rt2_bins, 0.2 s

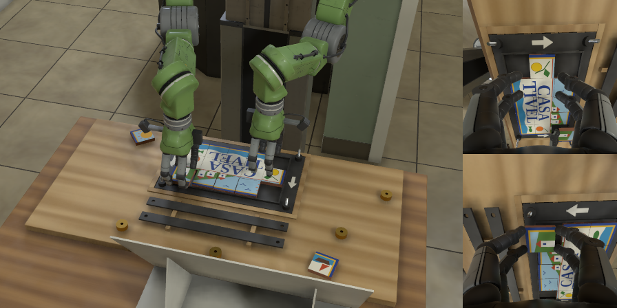R 490 -57 55, 0 0 -100, -100 -4 0, 45, tips 18 -29 146, 18 32 146, -18 32 146, -18 -30 146. L 406 121 73, 1 0 -100, 100 -1 1, 56, tips 18 36 146, 18 -37 146, -18 -37 146, -18 36 146. Base. Camera 1417 334 1004, -72 -21 -66, -29 96 1

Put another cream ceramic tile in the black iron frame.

0 128 128 128 128 128 128 194 128 128 128 128 129 128 128 129 128 128 127 128 160 154 135 129 129 122 141 128 128 128 128 128 128 128 128 128 128 128 128 128 128 128
